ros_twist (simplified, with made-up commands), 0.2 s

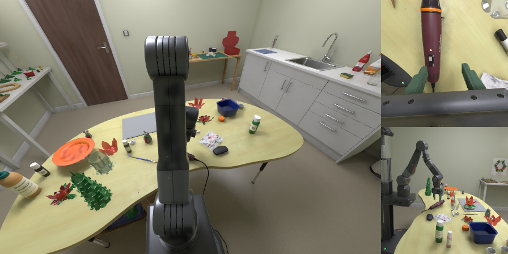R 471 -108 112, 7 13 -99, 90 -44 1, 64. Base. Camera -86 -18 738, 73 -15 -66, -20 -98 0

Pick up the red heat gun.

twist: {linear: {x: -0.103, y: -0.023, z: -0.078}, angular: {x: 0.00, y: 0.00, z: 0.00}}
gripper: {position: 0.064}
cmd_vel: {linear: {x: 0.000, y: 0.000}, angular: {z: 0.00}}
